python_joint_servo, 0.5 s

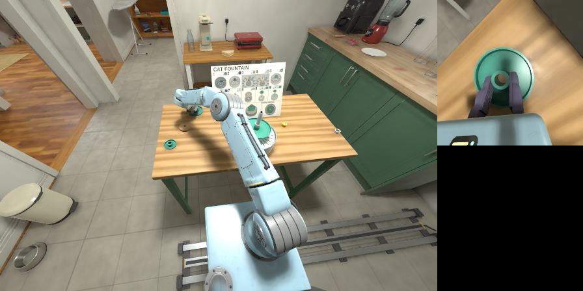R joints -11 67 32 57 -91 67 -108, 776 224 880, 50 -28 -82, -49 -87 0, 28. Torso joints 512. Base. Camera 14 175 1491, 60 -7 -80, -12 -99 0
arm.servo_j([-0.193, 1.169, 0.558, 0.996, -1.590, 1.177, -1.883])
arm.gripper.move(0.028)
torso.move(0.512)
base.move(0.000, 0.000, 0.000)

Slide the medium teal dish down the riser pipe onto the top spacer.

arm.servo_j([-0.193, 1.067, 0.584, 0.940, -1.534, 1.297, -2.056])
arm.gripper.move(0.019)
torso.move(0.510)
